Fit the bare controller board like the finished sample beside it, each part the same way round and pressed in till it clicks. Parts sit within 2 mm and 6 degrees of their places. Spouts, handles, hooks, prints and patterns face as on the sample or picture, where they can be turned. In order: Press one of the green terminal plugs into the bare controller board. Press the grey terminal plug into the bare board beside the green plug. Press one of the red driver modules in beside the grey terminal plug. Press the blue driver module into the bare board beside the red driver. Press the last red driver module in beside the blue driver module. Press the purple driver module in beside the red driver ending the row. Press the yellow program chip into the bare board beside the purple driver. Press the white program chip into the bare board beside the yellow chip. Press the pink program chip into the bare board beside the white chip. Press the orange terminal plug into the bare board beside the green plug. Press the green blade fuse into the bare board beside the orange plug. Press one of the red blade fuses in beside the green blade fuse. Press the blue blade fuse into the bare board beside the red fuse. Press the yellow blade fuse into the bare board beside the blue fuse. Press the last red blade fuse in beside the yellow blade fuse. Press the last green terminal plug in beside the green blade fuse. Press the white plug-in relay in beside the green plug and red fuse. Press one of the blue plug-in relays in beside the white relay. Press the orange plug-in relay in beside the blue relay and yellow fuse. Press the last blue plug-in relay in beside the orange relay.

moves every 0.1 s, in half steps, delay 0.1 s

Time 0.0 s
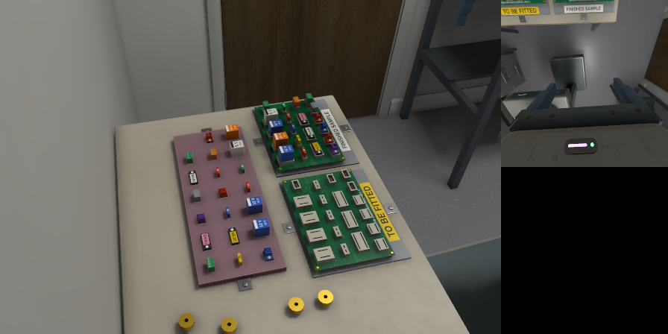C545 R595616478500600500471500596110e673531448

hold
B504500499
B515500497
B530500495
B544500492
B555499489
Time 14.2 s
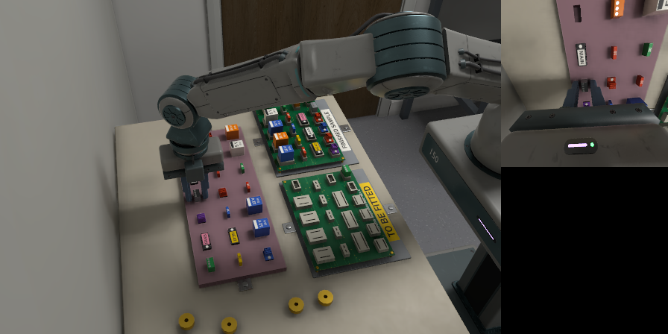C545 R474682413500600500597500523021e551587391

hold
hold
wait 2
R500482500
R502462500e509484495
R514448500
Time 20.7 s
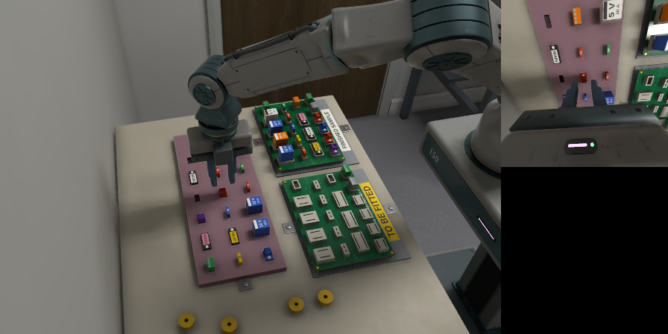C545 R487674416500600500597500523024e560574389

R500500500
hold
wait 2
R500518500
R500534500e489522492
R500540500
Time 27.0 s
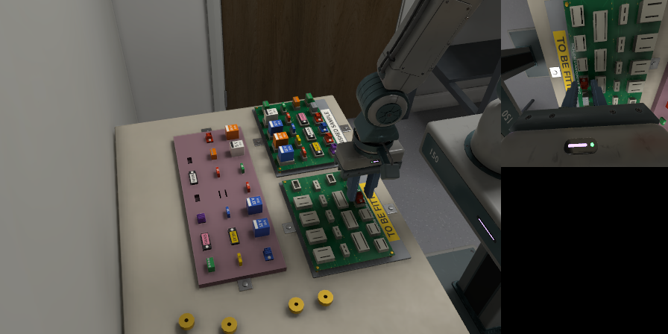C545 R554678410500600500403500477024e592540416

R500494500
R500482500
R489476492
R471480479
R447490466
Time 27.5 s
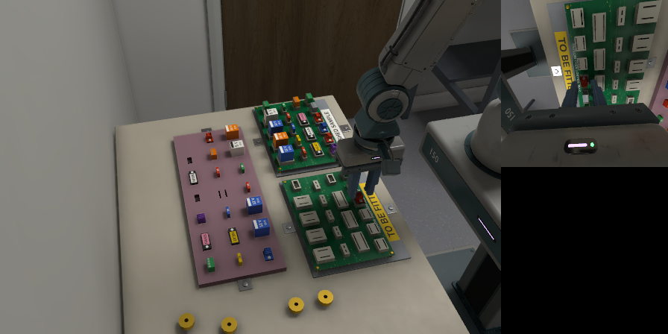C545 R554675410500600499403500477024e595538417

R427498450
R414500440
R411500436
R409500435e452534456
R408500437
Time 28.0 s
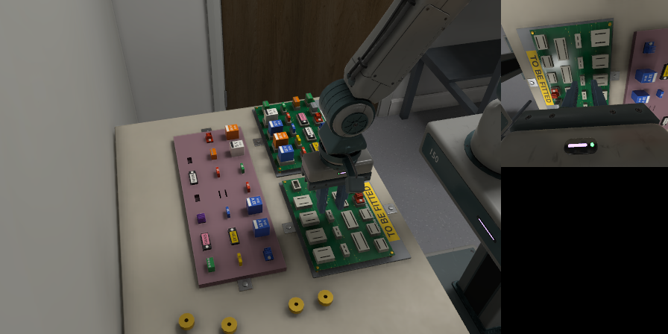C545 R536674398500600500403500477024e586544410

R408500437
R410500440
R421500446
R440500458
R463500474
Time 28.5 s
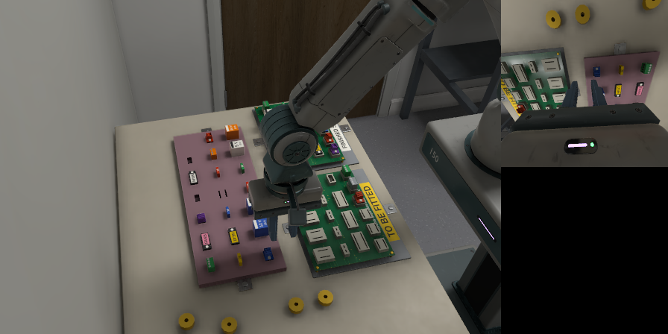C545 R514674382500600500403500477024e574554401

hold
hold
hold
R500500500
hold
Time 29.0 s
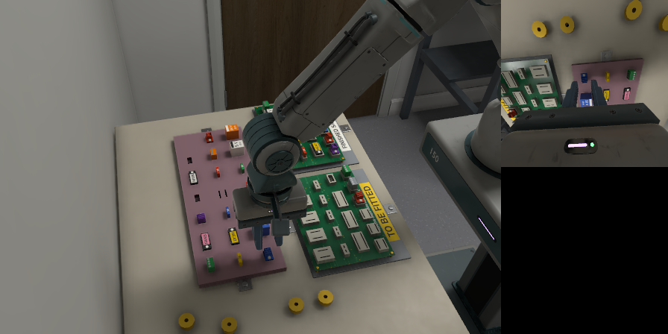C545 R509674379500600500403500477024e572556399

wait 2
R502518500
R502536500
R502540500
R500528500
R500514500
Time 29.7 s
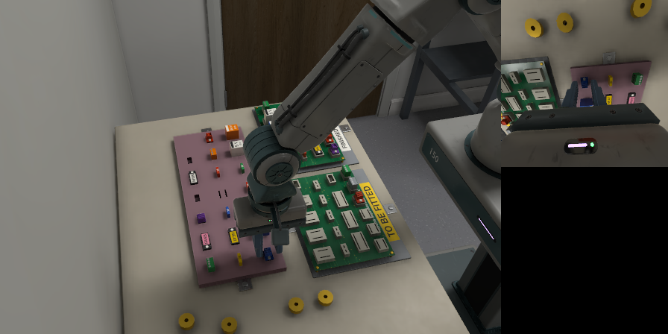C545 R509680379500600500403500477024e569559398

hold
hold
hold
R500500502502500500475
R500502502
R500502500
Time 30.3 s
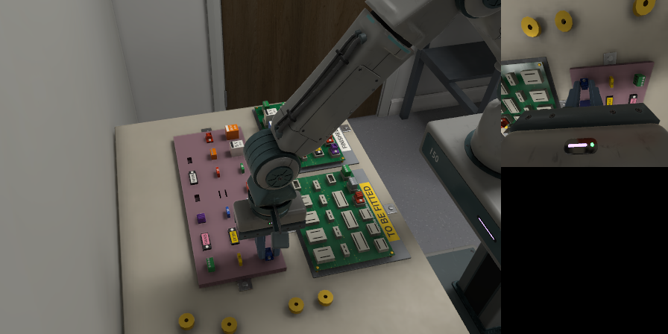C545 R509681379500600500403500477011e568560398

hold
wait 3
R500484500
R504464501
R515450506
R532454515
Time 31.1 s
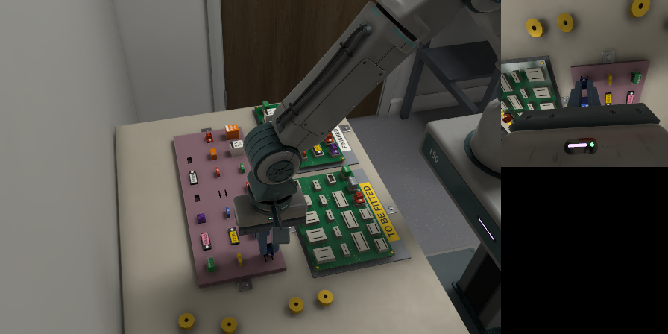C545 R510677379500600500403500477010e570558398

R557470527
R581484539e553456522
R596494547e557456525
R600498548e557458527
R598500549e554462530
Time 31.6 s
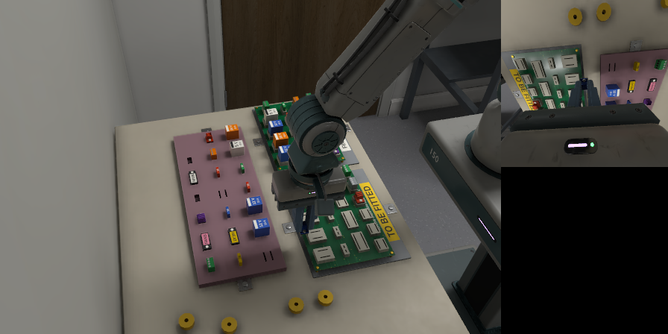C545 R527671387499600500403499477010e582548404

R598500547e554466530
R598500547e554468532
R594500545e552472530
R575500538e543480525
R553500526
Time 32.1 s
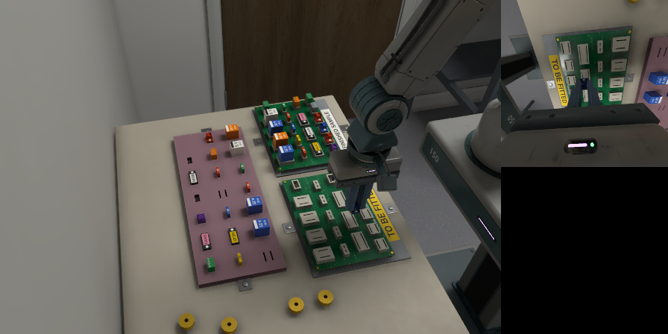C545 R551671399499600500403499477010e596539412

R528500514500500498500
hold
hold
hold
hold
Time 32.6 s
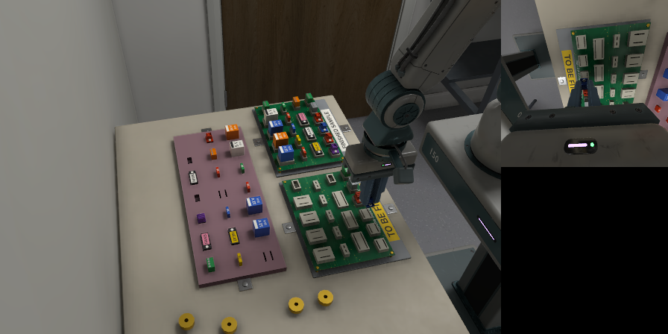C545 R556671402500600500403500477010e600537414

R500518500
R500534498
R500534498
R500522500
R500524502
R500532502
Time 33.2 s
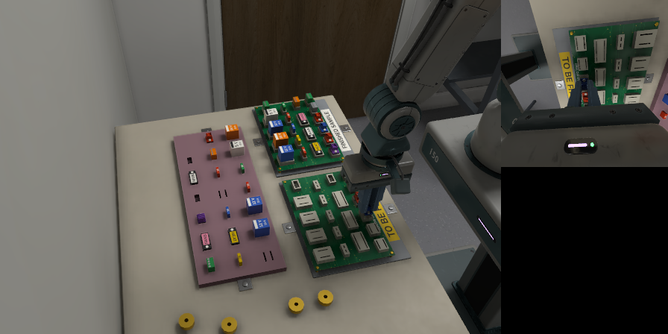C545 R556677402500600500403500477010e594539412

R500524500
R500512500
R500506500
R500500500
R500498500
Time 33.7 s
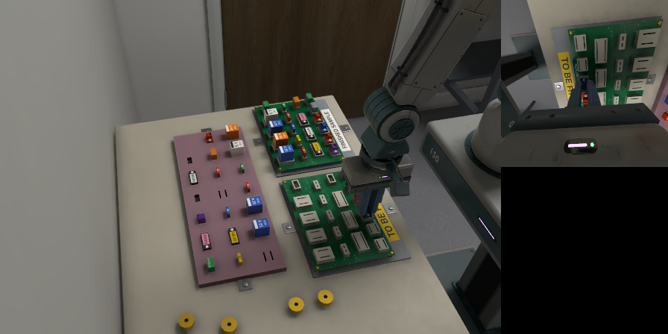C545 R556678402500600500403500477010e593540412

hold
hold
R500498500500500500514
hold
hold
hold
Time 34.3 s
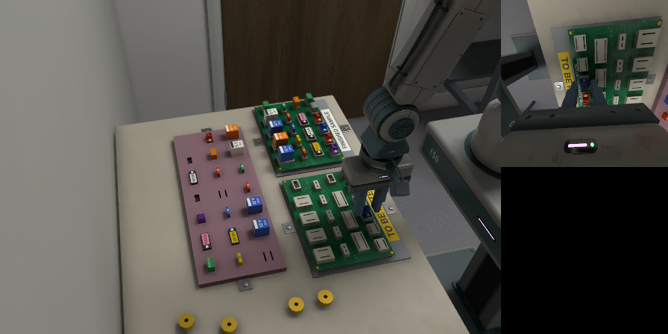C545 R556678402500600500403500477024e593540412

R500494500
R500482500
R491472507
R477468517
R454474534
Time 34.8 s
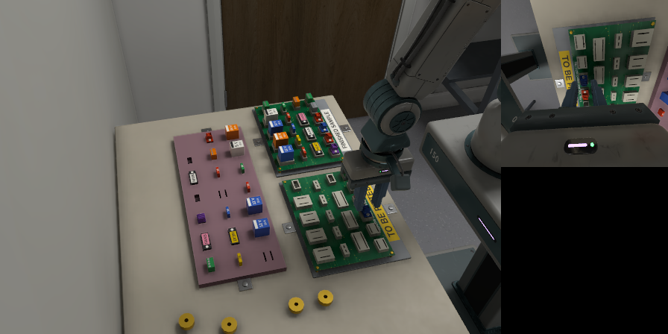C545 R555674402500600500403500477024e596538413

R430486548
R416496560
R409502563
R409500563
R412500561e447526514
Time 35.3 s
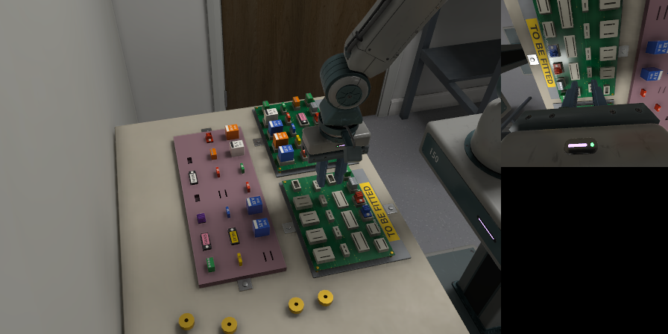C545 R537672415500600500403500477024e589541418

R412500561e447528514
R412500561e447530518
R409500563e446532524
R411500563e446536524
R411500563
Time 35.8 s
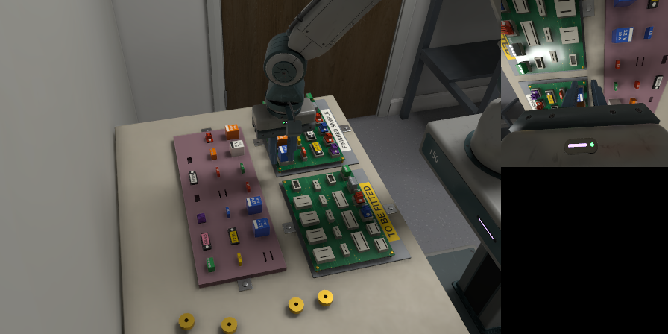C545 R514672431500600500403500477024e575548423

R412500561
R412500561
R412500561
R411500563
R409500563
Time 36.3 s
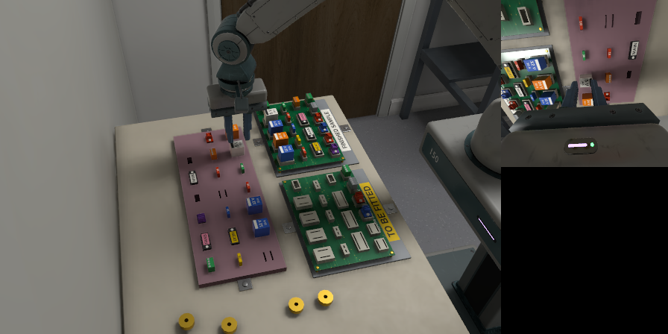C545 R492671446500600500403500477024e562559430

R423504553
R444512538
R468514521
R487510508
hold
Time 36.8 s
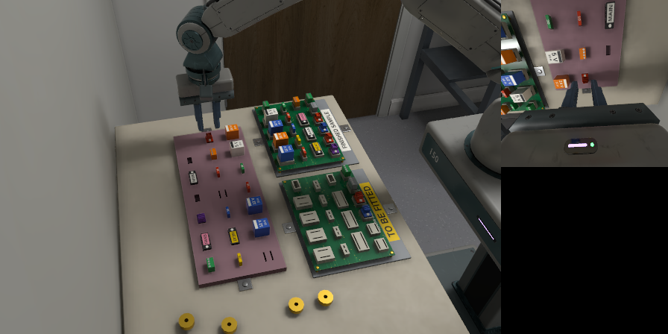C545 R477674456500600500403500477024e551571437

hold
hold
hold
R500518500
R500536500
R500542500
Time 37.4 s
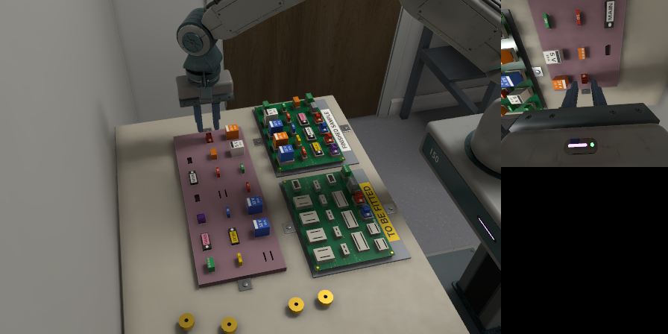C545 R477676456500600500403500477024e551572437

R500528502
R500512502
hold
hold
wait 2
R500502500500502500475
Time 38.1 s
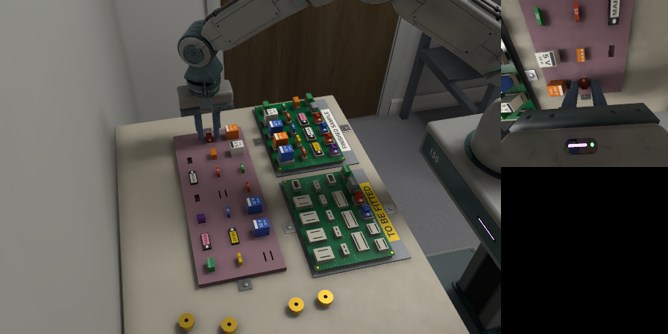C545 R477681456500600500403500477024e549575437

hold
hold
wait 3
R502482500
R502464498e511480492
R514450490e522466485
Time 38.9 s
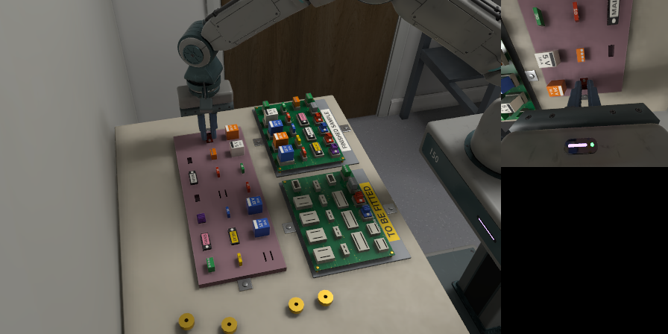C545 R477680456500600500403500478010e549575437

R528454476e531456480
R555468456e543444472
R576484439e550438465
R590496429e554440462
R592500427e556444464
